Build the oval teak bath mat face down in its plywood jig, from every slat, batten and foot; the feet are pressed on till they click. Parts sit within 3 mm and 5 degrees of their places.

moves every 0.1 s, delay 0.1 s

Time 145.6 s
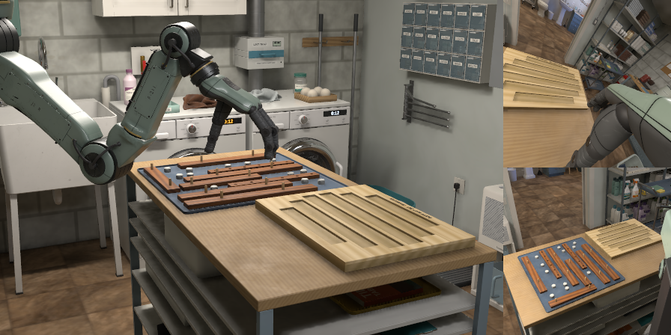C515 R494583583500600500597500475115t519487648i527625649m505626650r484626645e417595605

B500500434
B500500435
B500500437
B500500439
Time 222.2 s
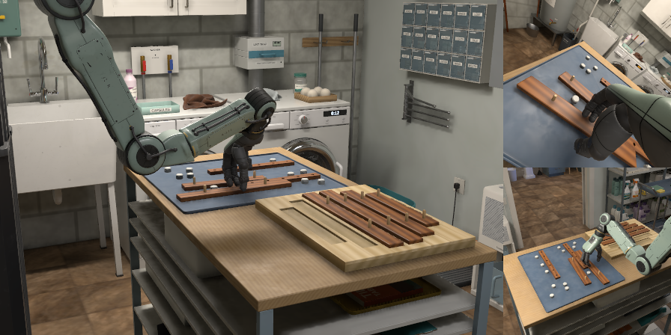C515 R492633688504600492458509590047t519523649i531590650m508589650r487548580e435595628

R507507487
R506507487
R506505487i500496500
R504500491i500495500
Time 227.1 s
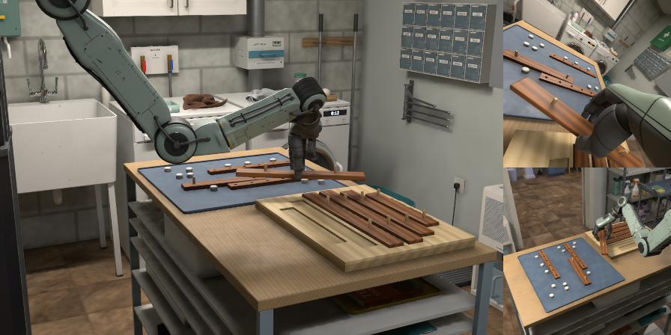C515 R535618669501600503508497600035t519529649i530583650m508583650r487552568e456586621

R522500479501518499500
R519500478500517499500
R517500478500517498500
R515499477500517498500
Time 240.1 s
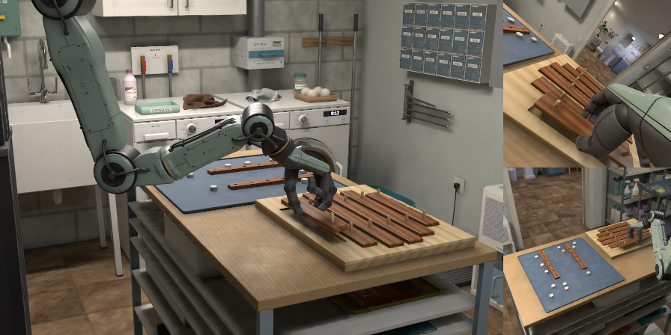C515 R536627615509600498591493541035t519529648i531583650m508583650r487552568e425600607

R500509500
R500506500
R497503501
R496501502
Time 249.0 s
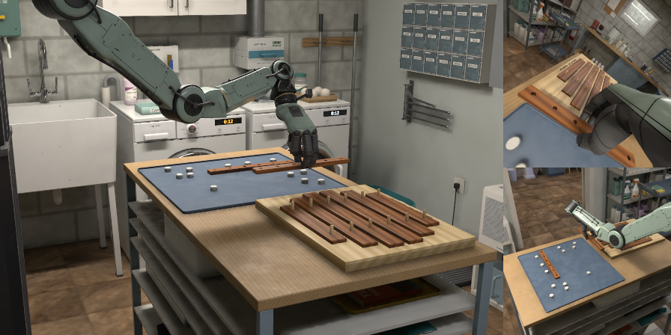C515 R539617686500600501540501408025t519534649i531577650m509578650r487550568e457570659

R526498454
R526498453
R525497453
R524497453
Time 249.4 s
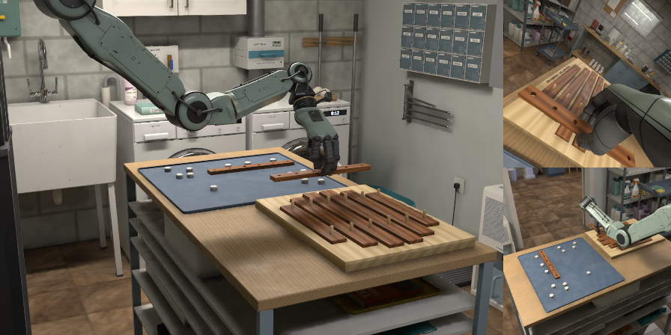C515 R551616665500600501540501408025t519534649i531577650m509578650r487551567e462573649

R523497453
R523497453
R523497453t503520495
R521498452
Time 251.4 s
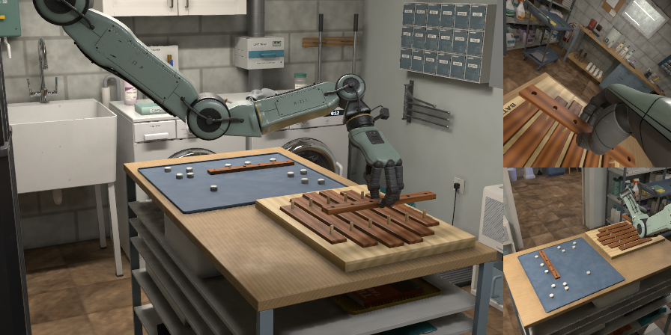C515 R577617603500600500541500409025t520534649i531577650m509578650r487551567e476571619

R500513500e499515500
hold
hold
hold
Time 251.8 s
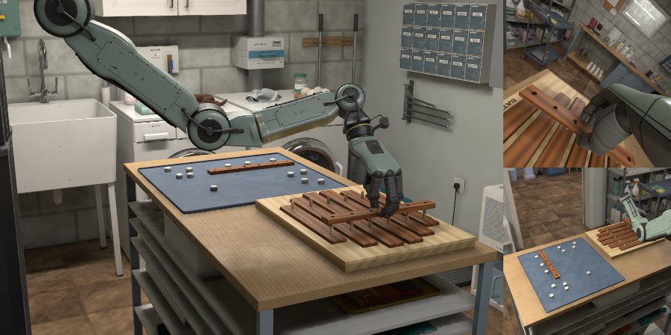C515 R577622603500600500541500409025t520534649i531577650m509578650r487551567e476578619

hold
R500501500
R500503500
R499505500500500499500
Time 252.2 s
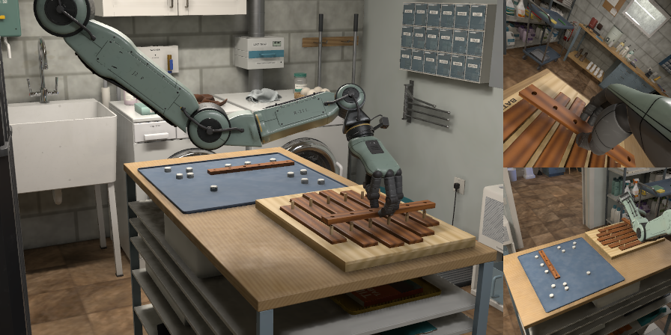C515 R577622603500600500541500409025t520534649i531577650m509578650r487551567e476577619

R499505500
R500504500
R500504500
R500504500
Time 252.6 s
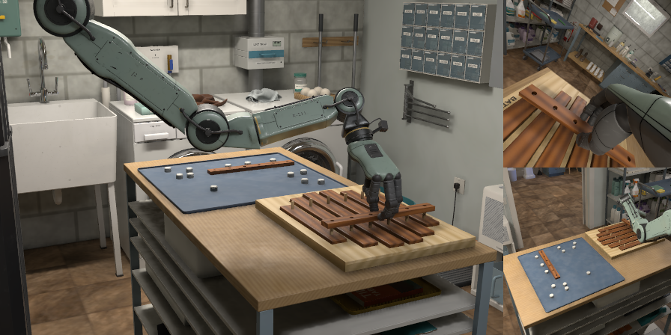C515 R577624603501600500541500409025t520534649i531577650m509578650r487551567e476578619

hold
hold
hold
R500504500t503520494m499491497
R500508500
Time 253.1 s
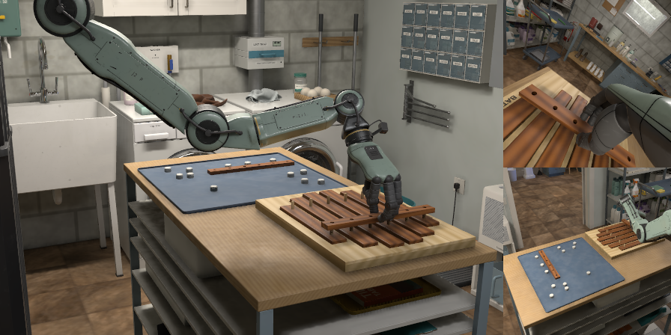C515 R577625603501600500541500409025t520534649i531577650m509578650r487551567e475578619

R500509500
R500508500
hold
R499501500
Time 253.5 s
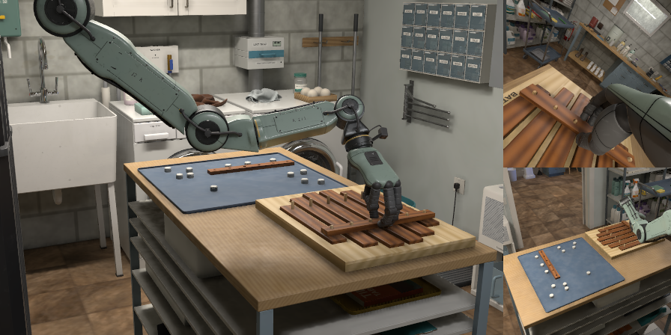C515 R577629603500600500541500409025t520534649i531577650m508578650r487551567e475579619

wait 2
R500500500t502515496i499492498m499493498
Rt501505499i500497499m500498499
Rt500499500i500501500m500501500
hold
Ri500501500m500501500
Rt500499500i500501500m500501500
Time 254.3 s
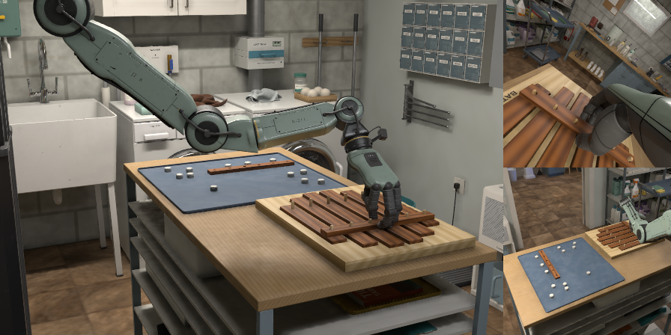C515 R577629603501600500541500409029t520532649i531579650m508579650r487551567e475579619

Rt500497500i500503500m500503500
Rt500495500i500505500m500505500r500499504
Rt500497500m500504500r500497507
Rt499499500i499502500m500502500r500498509
Rr500499507
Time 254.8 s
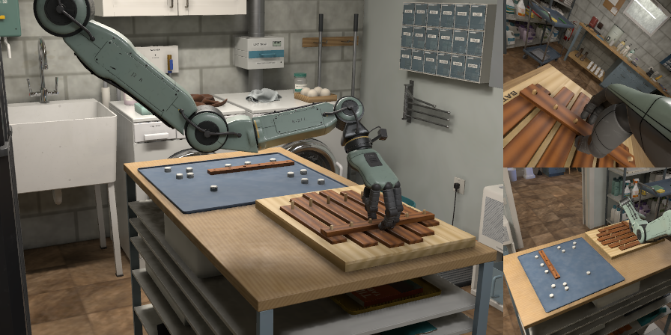C515 R577629603501600500541500409037t520528649i531584650m508584650r487549572e475579619

Rr500500505
Rr500500503
hold
Rr500500501
R500498500
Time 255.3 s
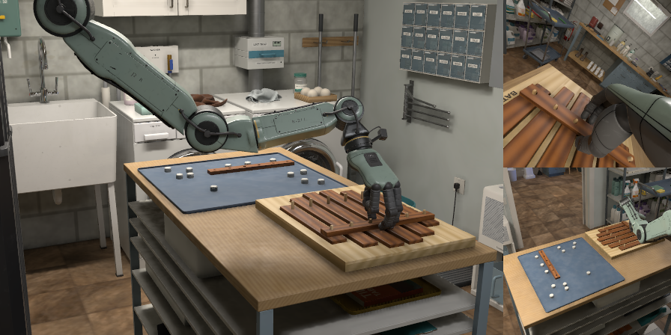C515 R577629603501600500541500409037t519528649i530584650m508584650r487549579e475579619

R500489501
R498480504
R491478515500496500500
R485482525500491500500
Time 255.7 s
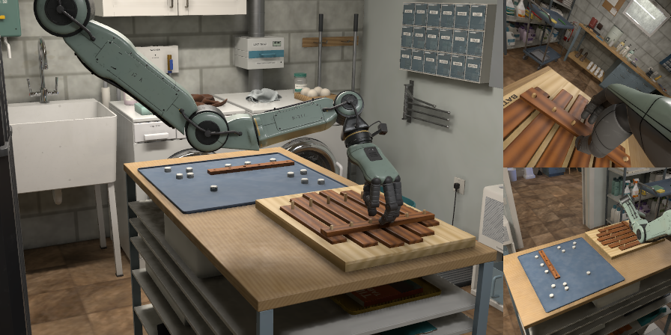C515 R577625604501600500541500409037t519528649i530584650m508584650r487549579e475579619

R483488530500487500500
R483494530500483501500
R484498529500482501500
R484500528501482500500
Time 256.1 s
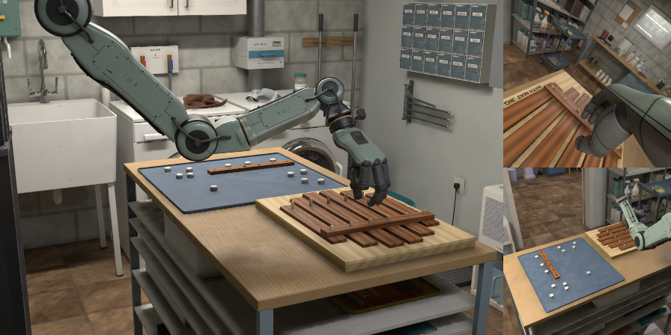C515 R570619617501600500558500418037t519528649i530584650m508584650r487549579e467586623

R484500528501481500500
R483500529500481500500
R483500529500482501500
R484501529500482501500
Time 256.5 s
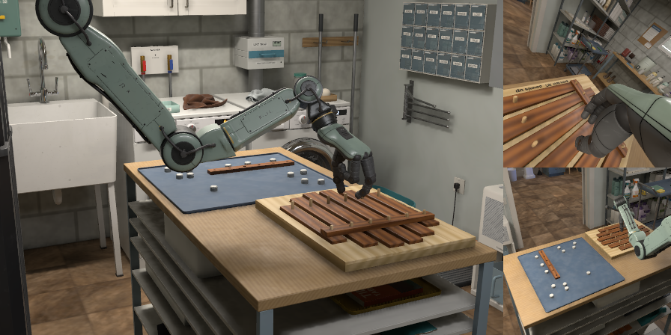C515 R562618629501600500579499438037t519528649i530584650m508584650r487549579e458593625

R485500528500482500500
R484500528501482500500
R484500528501482500500
R484501529500482501500
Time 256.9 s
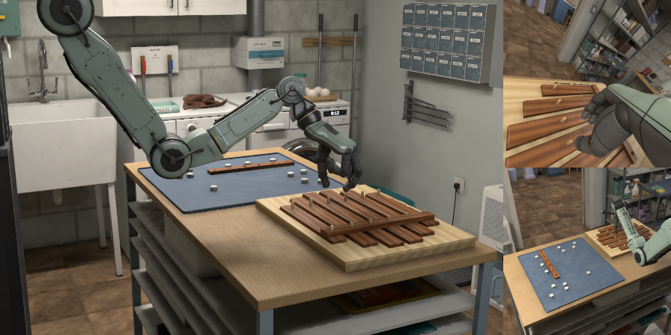C515 R555619642501600500593500463037t519528649i530584650m508584650r487549579e451597626

R484501529500482501500
R484500529501481500500
R484500528501481500500
R484500528501482500500
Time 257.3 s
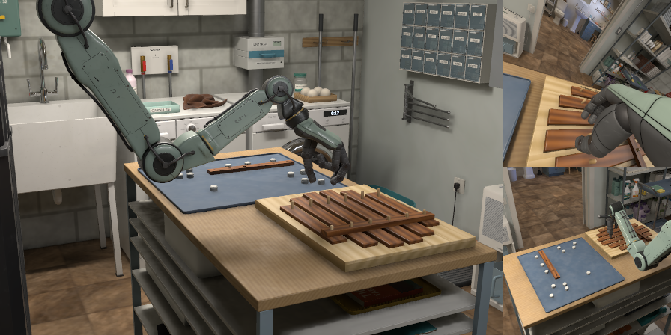C515 R548619656500600500600500491037t519528649i530584650m508584650r487549579e446600627

R484499529501482500500
R483500528500482501500
R484500528500482501500
R484500529501482500500
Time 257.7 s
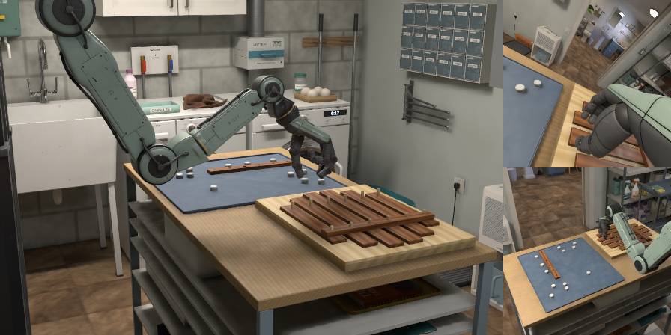C515 R541619668500600500598500519037t519528649i530584650m508584650r487549579e442601628

R484500528501482500500
R484500528500481501500
R484500529500481500500
R484500529501482500500
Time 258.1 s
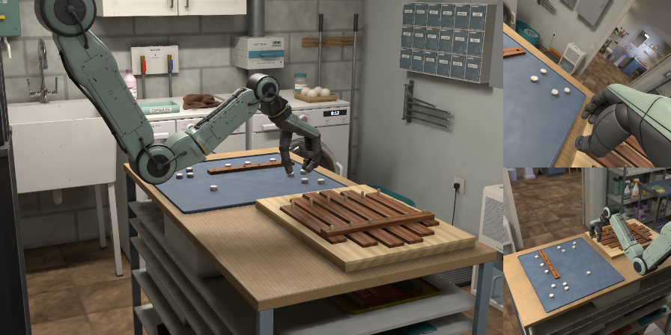C515 R534619681500600500588500547037t519528649i530584650m508584650r487549579e441601630

R483500529501482501500
R484500528500482501500
R484500528500482500500
R484500528501482500500
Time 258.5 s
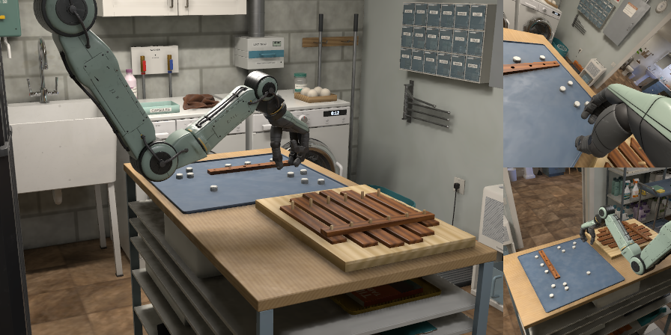C515 R526619695500600500572501570037t519528649i530584650m508584650r487549579e442600633

R484499528501482500500
R484500529500482500500
R484500529500482500500
R484500529501481501500
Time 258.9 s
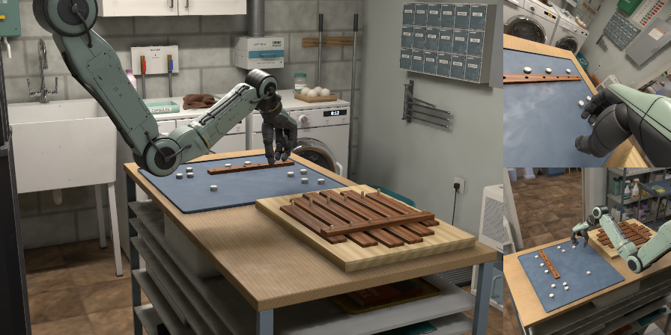C515 R519619708500600499549500587037t519528649i530584650m508584650r487549579e443598637

R484500528501482501500
R484499528501482500500
R484499528500482500500
R484499529500482500500
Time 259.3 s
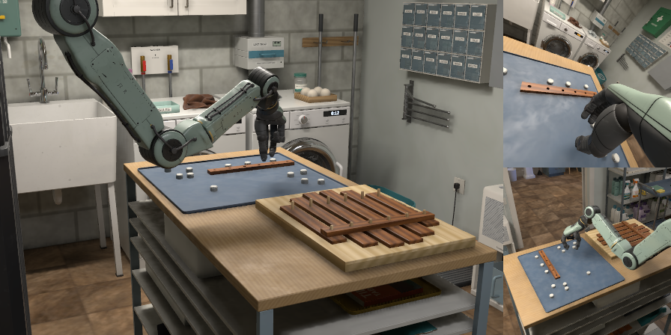C515 R512619721500600500522500598037t519528649i530584650m508584650r487549579e446595643

R484500529501482500500
R483501528501482501500
R484500528500482501500
R484501529500481500500
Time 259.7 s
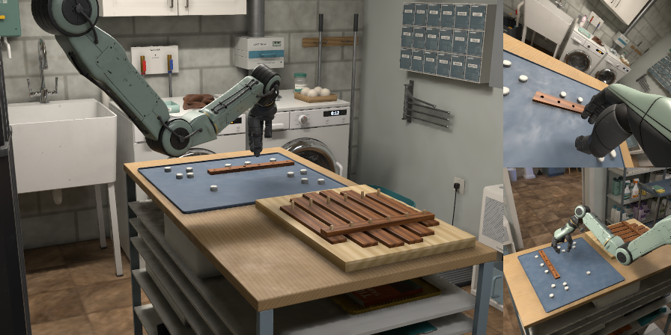C515 R505619734500600500494500600037t519528649i530584650m508584650r487549579e450589651

R484504529501482500500
R484508528501483500500
R485516525501487500500
R488523520500493500500
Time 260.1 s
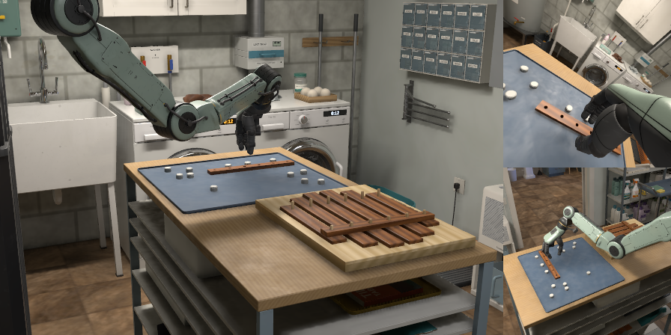C515 R498621747500600500466500594037t519528649i530584650m508584650r487549579e453581661

R493521511
R499515504501500500500
R500508500
R500502499
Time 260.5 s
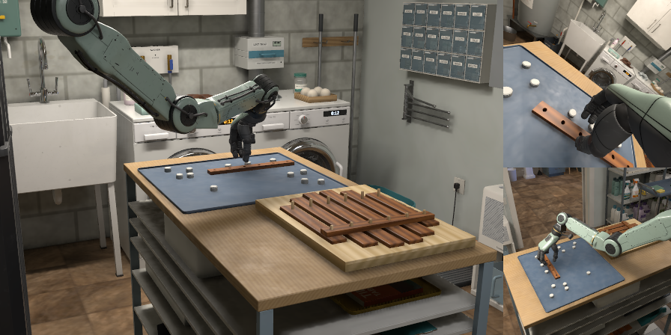C515 R494630753500600500460500591037t519528649i530584650m508584650r487549579e453578665

hold
hold
R501505500t500499500i500501500m500501500
R501510500
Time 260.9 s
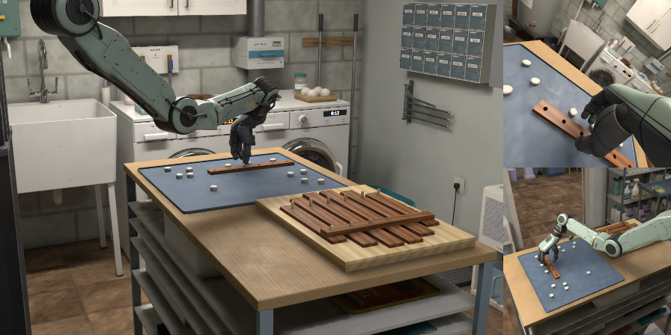C515 R494630753500600500460500592037t519528649i530584650m508584650r487549579e452579665

R500511500
R500511500
R500510500
R500508500
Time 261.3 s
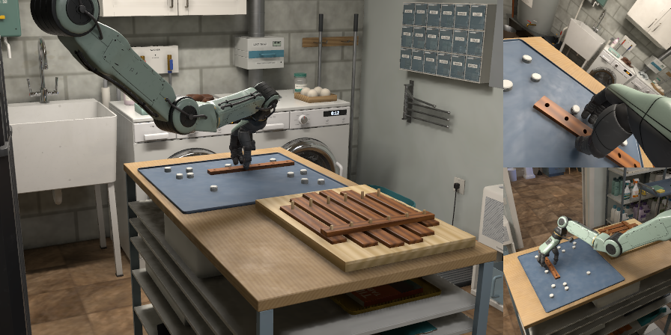C515 R495635753500600500460500592039t519527649i531585650m508585650r487549579e452579665

R500505500
hold
hold
hold
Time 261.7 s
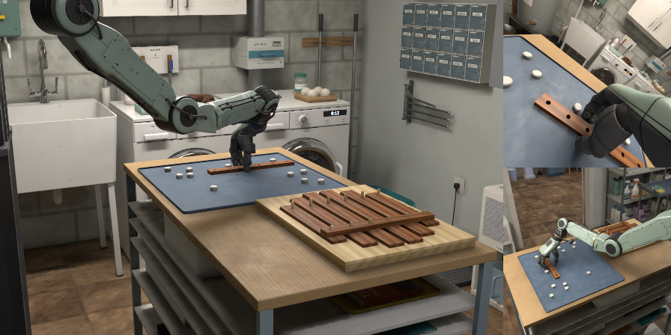C515 R495637753500600500460500592039t519527649i531585650m508585650r487549579e452578665

Rt500505500i500495500m500496500
Rt500507500i500494500m500494500
R500501499i500494500
Rt500507500i500494500m500494500
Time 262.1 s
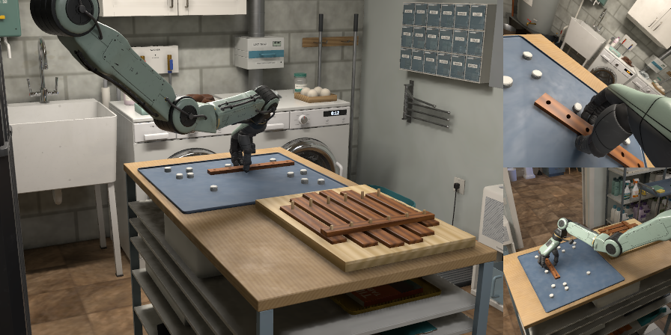C515 R495637753500600500460500592033t519530649i531581650m508582650r487549579e452578665

Rt500501500i500494500m500494500
Rt500506498i500497499m500498499
R500501500t501513496i499495498m499496497r500500497
R500501500t502521494i499493497m499494496
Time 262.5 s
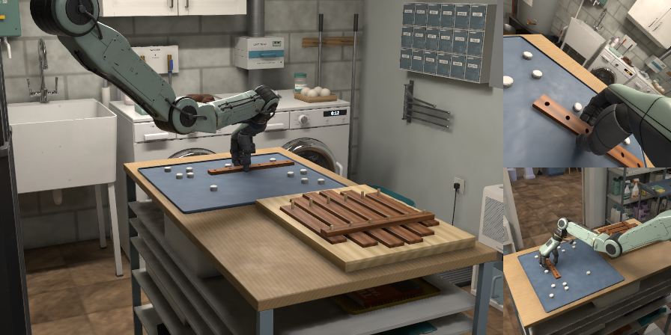C515 R495637752500600500460500592027t519532649i531577650m508578650r487549579e452579665

R500495500m499492497r500500496
R500485500i499491497r500500497
R503473495r500500497
R509462487r500500497
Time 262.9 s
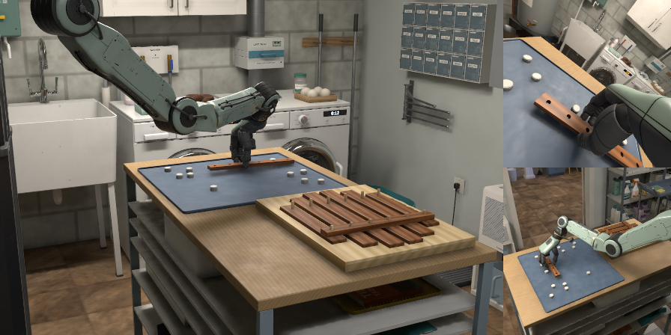C515 R495633752500600500460500592025t519534649i531578650m508578650r487549575e452579664

R517464476r500501497
R525474465
R530486458r500501497
R531494455
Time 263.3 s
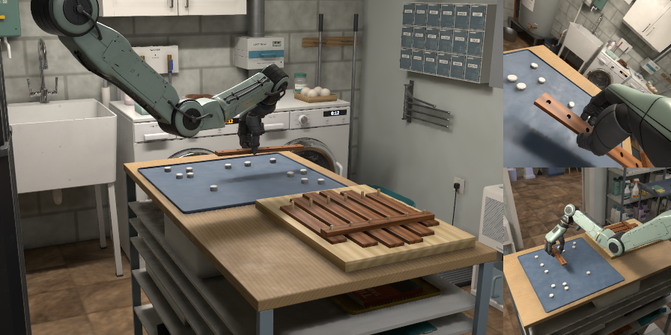C515 R503619740500600501460499592025t519534649i531578650m508578650r487550571e456579660

R530499453r500501497
R529500453
R528500453
R528500452r500501499
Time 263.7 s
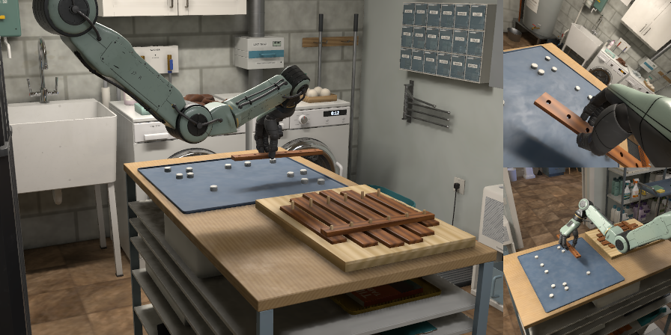C515 R516618719500600501460499592025t519534649i531578650m508578650r487551568e462581650

R527500452
R526500452
R525500452
R524500452
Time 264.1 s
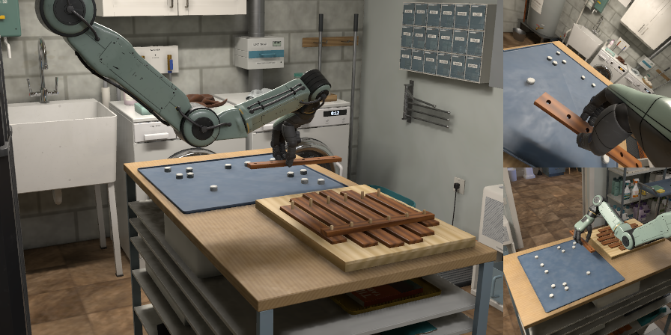C515 R528619698500600501460499592025t519534649i531578650m508578650r487552568e467581640

R523499451
R522500451
R522500450
R521499450
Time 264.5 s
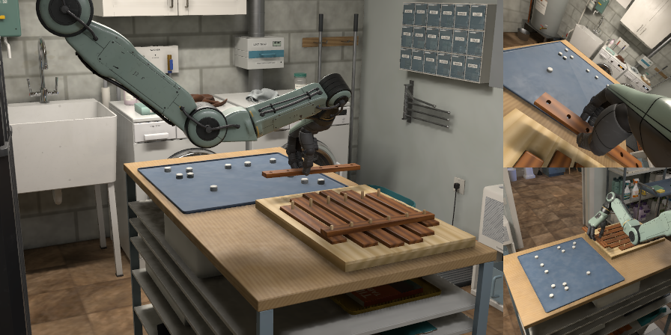C515 R538619675499600501460499592025t519534649i531578650m508578650r487552567e473579630

R521500450
R519501450499499500500
R517501454
R514503461
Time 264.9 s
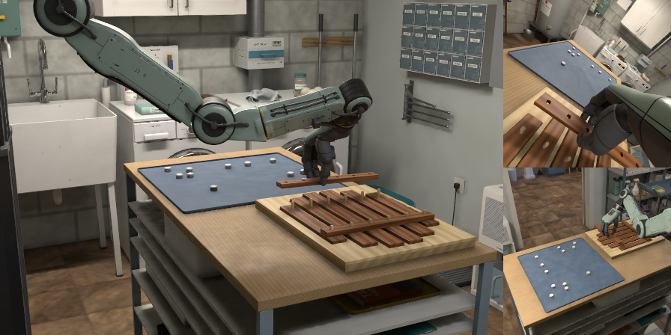C515 R547619653499600501459499591025t519534649i531578650m508578650r487552567e479574619

R509505474
R503507489
R500505499
hold
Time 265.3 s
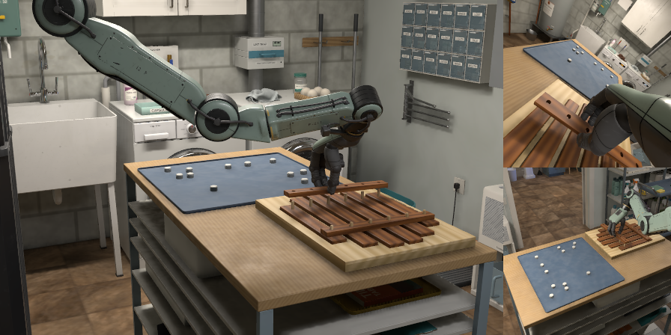C515 R550622643499600500459499591025t519534649i531578650m508578650r487552567e482571613

R500500501500500499500
hold
hold
R500503500502501498500
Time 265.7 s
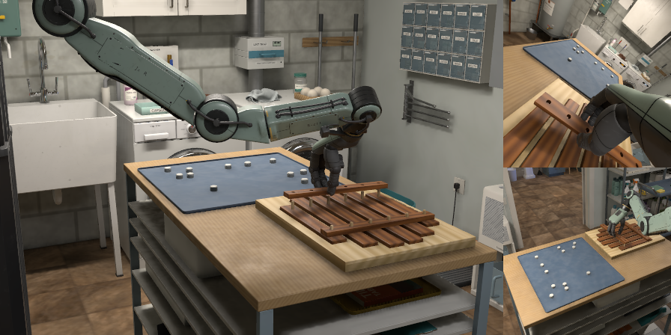C515 R550622643500600500459500591025t519534649i531578650m508578650r487552567e482571613

R501505501503501497500
R500505500
R500504500
R500505500
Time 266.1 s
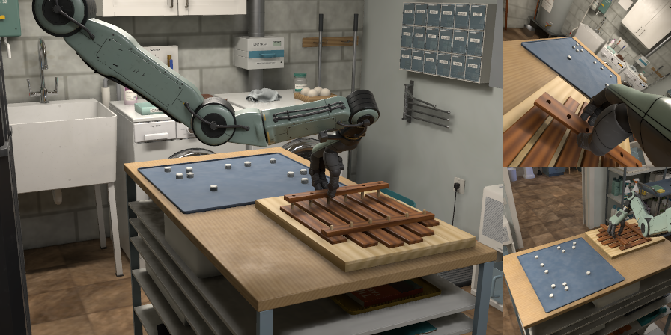C515 R550624644503600503460498592025t519534649i531578650m508578650r487552567e480573613

R500504500
hold
hold
R500500500
hold
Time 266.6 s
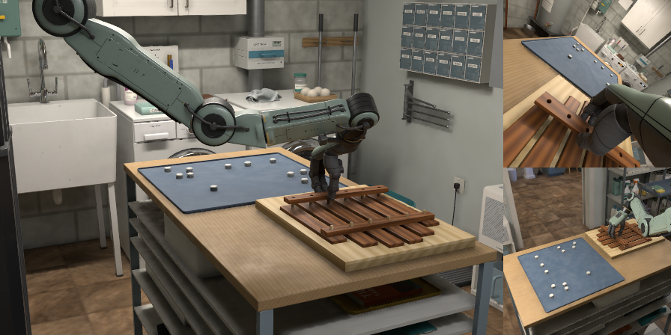C515 R550625644503600503460498592025t519534649i531578650m508578650r487552567e480573613

R500501500
R500504500
R500507500
R500508500
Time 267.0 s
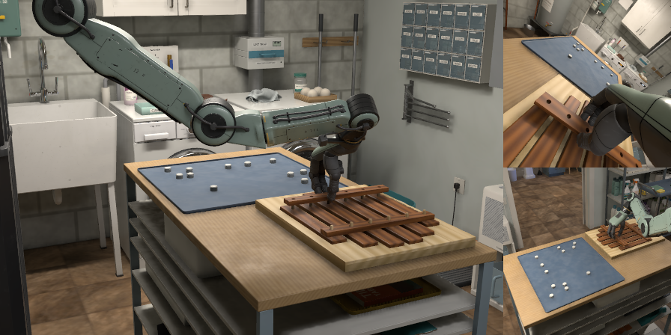C515 R550626644503600503460498592025t519534649i531578650m508578650r487552567e480573613

R500508500
R500505500
hold
hold
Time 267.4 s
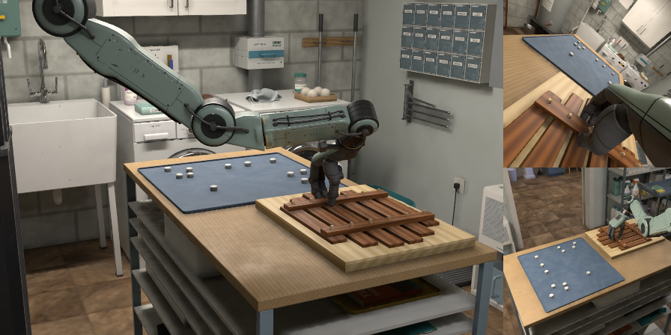C515 R550629644503600503460498592025t519534649i531578650m508578650r487552567e480573613

Rt500509498i499495499m500496498
Rt500501500i500499500m500499500
Rt500499500i500501500m500501500
hold
Rt500499500i500501500m500501500
Rt500499500i500501500m500501500
Rt500496500i500504500m500504500
